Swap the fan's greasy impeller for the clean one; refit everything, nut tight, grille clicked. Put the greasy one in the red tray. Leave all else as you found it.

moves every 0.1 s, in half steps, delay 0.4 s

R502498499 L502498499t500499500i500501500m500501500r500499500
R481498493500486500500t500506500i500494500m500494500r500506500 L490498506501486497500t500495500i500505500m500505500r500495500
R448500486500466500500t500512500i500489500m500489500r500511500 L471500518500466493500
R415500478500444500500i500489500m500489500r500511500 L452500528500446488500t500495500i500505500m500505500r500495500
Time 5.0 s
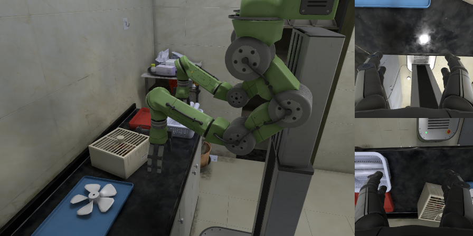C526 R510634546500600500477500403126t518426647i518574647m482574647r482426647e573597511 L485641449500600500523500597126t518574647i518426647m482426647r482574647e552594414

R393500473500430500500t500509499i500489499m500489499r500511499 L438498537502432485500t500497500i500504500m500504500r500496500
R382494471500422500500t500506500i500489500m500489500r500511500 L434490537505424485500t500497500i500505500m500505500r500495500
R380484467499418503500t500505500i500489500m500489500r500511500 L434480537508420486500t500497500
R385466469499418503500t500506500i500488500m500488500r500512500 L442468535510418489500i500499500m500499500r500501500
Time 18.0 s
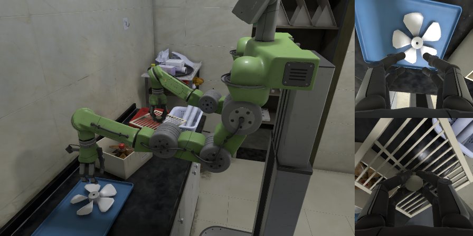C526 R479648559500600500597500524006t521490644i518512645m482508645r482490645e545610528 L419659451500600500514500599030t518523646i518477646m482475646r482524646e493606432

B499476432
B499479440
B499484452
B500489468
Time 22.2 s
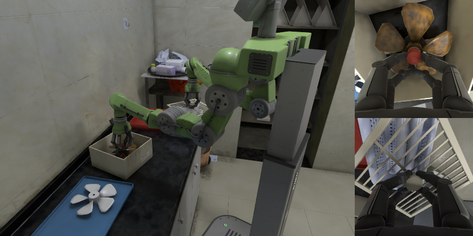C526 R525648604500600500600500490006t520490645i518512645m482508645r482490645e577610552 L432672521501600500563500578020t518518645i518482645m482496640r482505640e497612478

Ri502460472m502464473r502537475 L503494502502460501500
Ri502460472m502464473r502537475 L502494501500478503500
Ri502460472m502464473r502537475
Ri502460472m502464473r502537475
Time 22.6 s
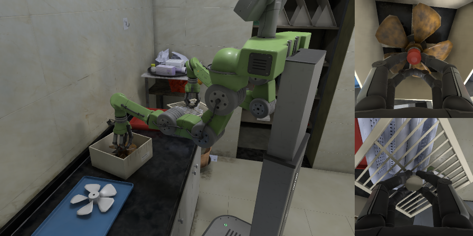C526 R525648604500600500600500490006t520490645i518512645m482508645r482490645e577610552 L433672522501600500537500593020t518518645i518482645m482495640r482505640e497614479

Ri502460472m502464473r502537475
Ri502460472m502464473r502537475 L503494500500484500500t500467481i500546470m500530479r500470479
Ri502460472m502464473r502537475 L502494504500450500500t500471486i500540477m500524485r500476485
Ri502460471m502464472r502537475 L503494510502420501500t500474488i500537480m500521488r500479488
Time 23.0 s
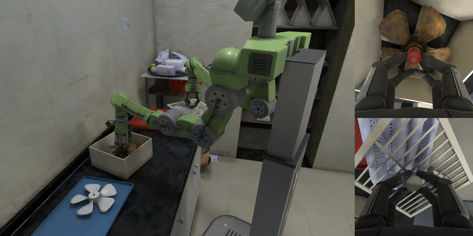C526 R525648604500600500600500490006t520490645i518512645m482508645r482490645e577610552 L433672523500600500524500597020t518518645i518482645m482495640r482505640e497614479

Ri502460471m502464472r502537475 L501494513502400501500t500476490i500534483m500518490r500481490
Ri502460471m502464472r502537475 L498496513500390500500t500478490i500532484m500516491r500484491
Ri502460471m502464472r502537475 L493496513499388502500t501479492i500529487m500514493r500486493
Ri502460471m502464472r503537475 L492496511499386502500t501481492i500527488m500511494r500488494
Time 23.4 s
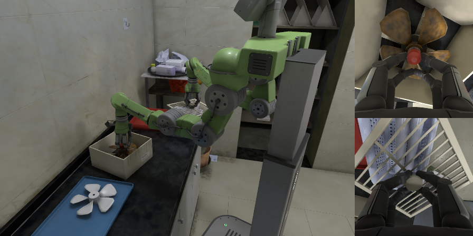C526 R525648604500600500600500490006t520490645i518512645m482508645r482490645e577610552 L433672524501600500502500600021t518519645i518482646m482495641r482505641e496615480

Ri502460471m502464472r503537475 L490496507499386502500t501483493i500525489m500510495r500490495
Ri502460471m502464472r503537475 L486496505500388500500t500485494i500523490m500508496r500492496
Ri502460471m502464472r503537475 L486496502502388501500t500486495i500521492m500506498r500494498
Ri502460471m503464472r503537475 L487496498502386501500i500520492m500505498r500495498
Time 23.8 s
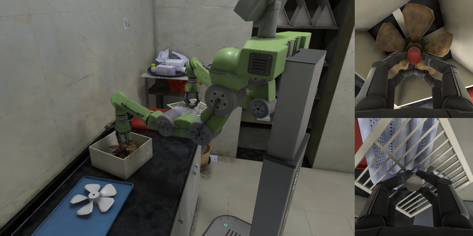C526 R525648604500600500600500491006t520490645i518512645m482508645r482490645e577610552 L432672527500600500431500573021t518519646i518481646m482495641r482505641e494617482

Ri502460471m503464472r503537475 L486496495500388500500t500487495i500519493
Ri503460471m503464472r503537475 L486496492500388500500t500487495i500518493m500504498r500496498
Ri503460471m503464472r503537475 L488496489499388502500t500488496i500516494m500503499r500497499
Ri503460471m503464472r503537475 L491496486500386500500t500489496m500502499r500498499
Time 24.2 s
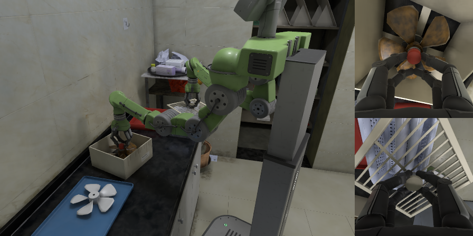C526 R525648604500600500600500491006t520490645i518512645m482508645r482490645e577610552 L429672528500600500400500501022t519519646i518481646m482494642r482506642e491618483

Ri503460471m503464472r503537475 L493496485500386500500i500515494m500501499
Ri503460471m503464472r503537475 L496496482500386500500t500490496i500514495r500499499
Ri503460471m503464472r503537475 L498496482500388500500t500490497m500501500
Ri503460471m503464472r503537475 L503496482500388500500t500489496i500515495m500502499r500498499
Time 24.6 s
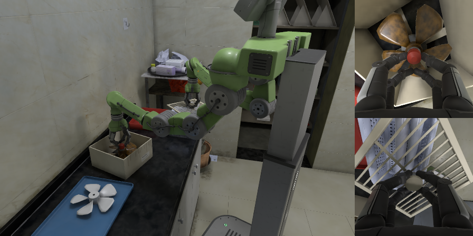C526 R525648604500600500600500490006t520490645i518512645m482508645r482490645e577610552 L426672527500600500430500429022t518520646i518481646m482494642r482506642e489619483

Ri503460471m503464472r503537475 L506496482500388500500t500488496i500518494m500504499r500496499
Ri503460471m503464472r503537475 L509496484500388500500i500517494
Ri503460471m503464472r503537475 L512496484500386500500r500497499
Ri503460471m503464472r503537475 L514496488500386500500t500489496i500515495m500502499r500498499
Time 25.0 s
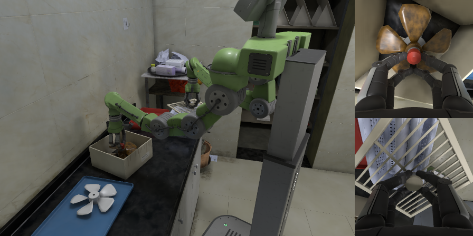C526 R525648604500600500600500491006t520490645i518512645m482508645r482490645e577610552 L424672524500600500503500400023t518520646i518481646m482493642r482507642e489622482

Ri503460471m503464472r503537475 L515498489500388500500t500491497i500513496m500499500r500501500
Ri503460471m503464472r503537475 L515498493500408500500t500492497i500511496m500498500r500502500
Ri503460471m503464472r503536475 L510498497501448498500m500498501r500502501
Ri503460471m503464472r503536475 L504498498
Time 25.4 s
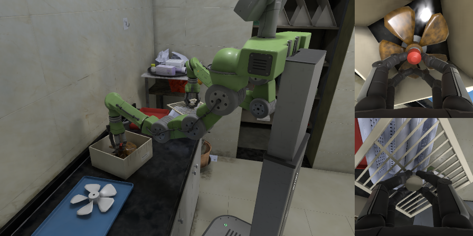C526 R525648604500600500600500491006t520490645i518512645m482508645r482490645e577610552 L426672520500600500575500434022t518520646i518481647m482493643r482506643e491626480

Ri503460471m503464472r503536475 Lt501490496i499514495m500502499r500498499
Ri503460471m503464472r503536475 Lt501489496i499515495m500504498r500496498
Ri503460471m503464472r503536475 Li499514495
Ri503460471m503464472r503536475 Lt500491497i499512496m500502499r500498499
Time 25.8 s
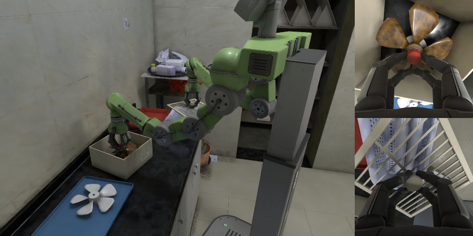C526 R526648604500600500600500491006t520490645i518512645m482508645r482490645e577610552 L428672519500600500598500480023t518520646i518481647m482492643r482508643e491627479

Ri503460471m503464472r503536475 Lt500497499i500505499m500501500r500499500
Ri503460471m503464472r503536475 Lt500501500i500499500m500499500r500501500
Ri503460471m503464472r503536475 Lt500501500m500498501r500502501
Ri503460471m503464473r503536476 L501498498500506500500t500502500i500498500m500497501r500503501
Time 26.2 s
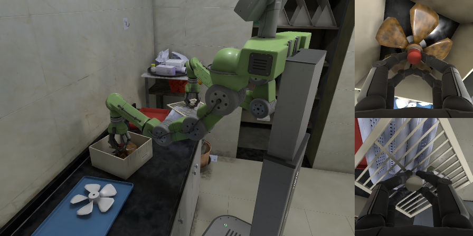C526 R525648604500600500600500490006t520490645i518512645m482508645r482490645e577610552 L428672519500600500598500480024t519521647i518480647m482493642r482507642e491627479

Ri503460471m503464473r503536476 L496498502500544500500t500502500i500498500m500497501r500503501
Ri503460471m503464473r503536476 L491498506500588500500t500505500i500495500m500492501r500508501
Ri503460471m503464473r503536476 L489498509502614501500m500488502r500513502
Ri503460471m503464473r503536476 L489496512502622501500t500502500m500487503r500513503
Ri503460471m503464473r503536476 L492496511500622500500m500490502r500510502
Ri503460471m503464473r503536476 L495498514500622500500
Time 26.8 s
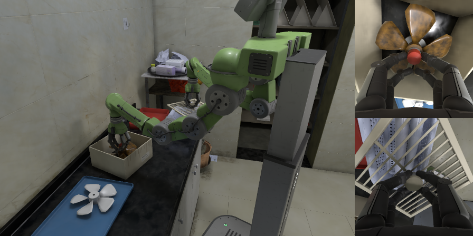C526 R526648604500600500600500490006t520490645i518512645m482508645r482490645e577610552 L427672520501600500587499451030t519524647i518477647m482489643r482511643e490626480

Ri503460471m503464473r503536476 L501498516500622500500m500496501r500503501
Ri503460471m503464473r503536476 L504498518502622501500
Ri503460471m503464473r503536476 L508498516502622501500
Ri503460471m503464473r503536476 L512498514500622500500r500501500
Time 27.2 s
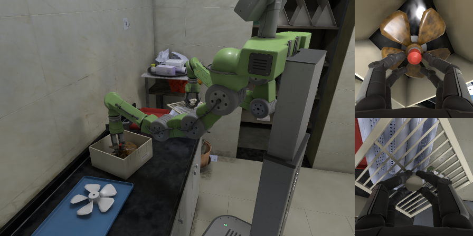C526 R525648604500600500600500490006t520490645i518512645m482508645r482490645e577610552 L425672523501600500519500402036t519526647i518474647m482476646r482524646e489622482

Ri503460471m503464473r503536476 L515498511500622500500
Ri503460471m503464473r503536476 L517498507500622500500
Ri503460471m503464473r503536476 L519498504500622500500
Ri503460471m503464473r503536476 L520498500500620500500
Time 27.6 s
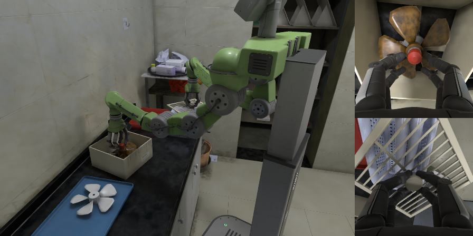C526 R525648604500600500600500490006t520490645i518512645m482508645r482490645e577610552 L426672527500600500437500422036t519526647i518474647m482474647r482525647e489619484

Ri503460471m503464473r503536476 L520498497500620500500
Ri503460471m503464473r504536476 L519498494500622500500
Ri503460471m503464473r504536476 L517498490500622500500
Ri503460471m503464473r504536476 L515498486500622500500
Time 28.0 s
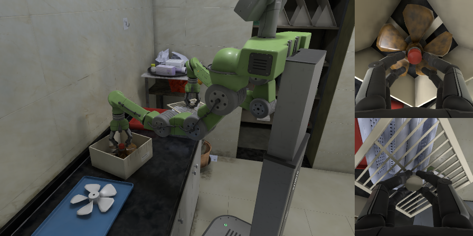C526 R526648604500600500600500490006t520490645i518512645m482508645r482490645e577610552 L429671528500600500400500509036t519526647i518474647m482474647r482526647e492619484

Ri503460471m503464473r504536476 L512498484500620500500
Ri503460471m503464473r504536476 L508498481501622498500
Ri503460471m503464472r504536476 L505500479500622500500
Ri503460471m503464472r504536476 L501500478500622500500
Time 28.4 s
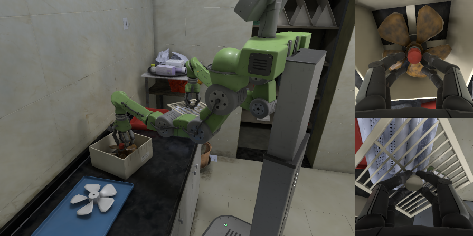C526 R526648604500600500600500490006t520490645i518512645m482508645r482490645e577610552 L433671526500600500443500582036t519526647i518474647m482474647r482526647e495618482

Ri503460470m503464472r504536476 L498498482500620500500
Ri503460470m504464472r504536476 L494498484500616500500
Ri503460470m504464472r504536476 L495498489500578500500
Ri503460471m504464473r504536476 L499498494500534500500
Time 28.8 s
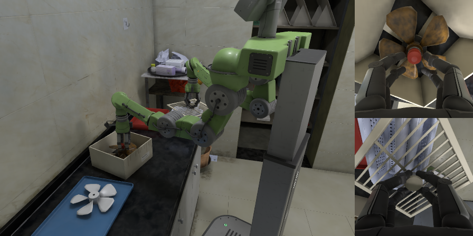C526 R526648604500600500600500490006t520490645i518512645m482508645r482490645e577610552 L433672523500600500515500599036t519526647i518474647m482474647r482526647e497617479

Ri503460470m504464472r504536476
Ri504460470m504464472r504536476
Ri504460470m504464472r504536476 Lt500497500i500503500m500503500r500498500
Ri504460470m504464472r504536476 L501500498t500495500i500506500m500505500r500495500
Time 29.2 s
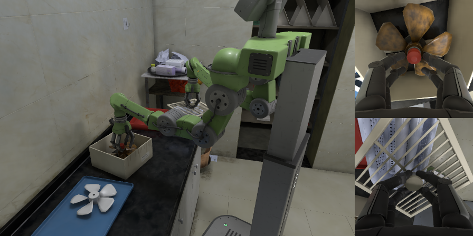C526 R525648604500600500600500490006t520490645i518512645m482508645r482490645e577610552 L432671521500600500566500575036t519526647i518474647m482474647r482526647e497614478

Ri504460470m504464472r504536476 L501502498500498500500t500495500m500505500
Ri504460470m504464472r504536476 Lt500495500i500506500m500505500r500495500
Ri504460470m504464472r504536476 L501498498500502500500t500499500i500501500m500505500r500495500
Ri504460470m504464472r504536476 Lt500486495i500520492m500518493r500482493
Ri504460470m504464472r504536476 L501500498500494500500t500473487i500538479m500535481r500465481
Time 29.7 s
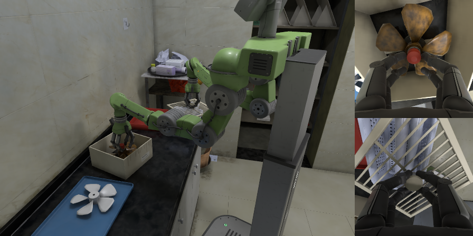C526 R526648604500600500600500490006t520490645i518512645m482508645r482490645e577610552 L432672521500600500565500576027t519522647i518478647m482478647r482522647e497614478

Ri504460470m504464472r504536476 L505500504500454500500t500469484i500543474m500537476r500463477
Ri504460470m504464472r504536476e498502503 L509498509500410500500t500474487i500537480m500520488r500480488e500492507
Ri504460470m504464472r504536476 L508496513500384500500t500475489i500535483m500518491r500483491
Ri504460470m504464472r504536476 L507496515500378500500t500477490i500532485m500515493r500485493
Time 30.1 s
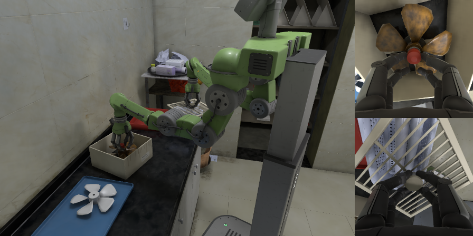C526 R525648604500600500600500490006t520490645i518512645m482508645r482490645e577610552 L432672521500600500565500576023t519520646i518480646m482494641r482506641e496614478

Rt495524486i504460470m504464472r504536476 L503496517499376502500t500479491i500531486m500514493r500487494
Ri504460470m504464472r504536476 L498498516500376500500t500480492i500529488m500512494r500488495
Ri504460470m504464472r504536476 L495496514500376500500t500481493i500527489m500510496r500490496
Ri504460470m504464472r504536476 L492496511500376500500t500482493i500525489m500509496r500491496
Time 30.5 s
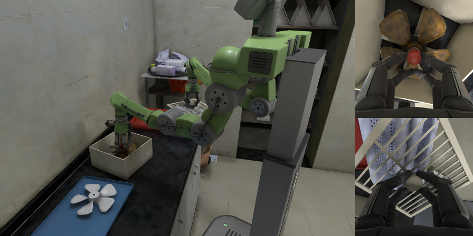C526 R525648604500600500600500490006t520490645i518512645m482508645r482490645e577610552 L433672524500600500498500600022t519519646i518481646m482495641r482506641e496615479

Ri504460470m504464472r504536476 L489498509500376500500t500483494i500523491m500507497r500493497
Ri504460470m504464472r504536476 L485498507500376500500t500485495i500520492m500505498r500495498
Ri504460470m504464472r504536476 L484498501500376500500t500486496i500518494m500503499r500497499
Ri504460470m504464472r504536476 L484498498499378502500t500487496i500517494m500502499r500498499
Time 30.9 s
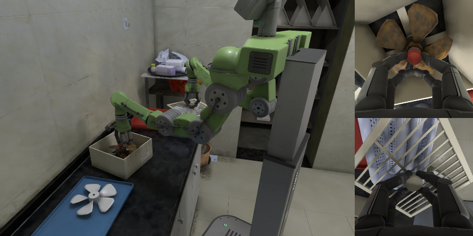C526 R525648604500600500600500491006t520490645i518512645m482508645r482490645e577610552 L431672527501600500422501562023t519520646i518481646m482495642r482506642e494617482

Ri504460470m504464472r504536476 L485498494499376502500t500489496i500515495m500500499r500501500
Ri504460470m504464472r504536476 L487498491500376500500t500491497i500512496m500498501r500503501
Ri504460470m504464472r504536476 L488498486502376501500t500492498i500510497m500496502r500504502
Ri504460470m504464472r504536476 L489498485502376501500
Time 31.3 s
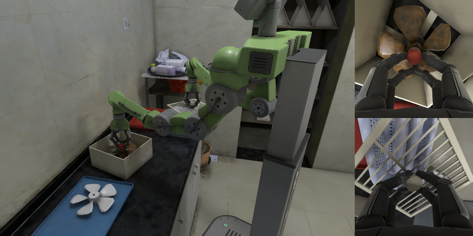C526 R526648604500600500600500490006t520490645i518512645m482508645r482490645e577610552 L428672528500600500402500479023t519520647i518480647m482494642r482507642e491617484

Ri504460470m504464472r504536476 L493498483500378500500
Rt496524487i504460470m504464472r504536476 L498498482500378500500t500493497i500510497m500498500r500502500
Ri504460470m504464472r504536476 L501500481500378500500t500494498i500508498m500497501r500503501
Ri504460470m504464472r504536476 L504500481500378500500i500507498m500497501r500504501
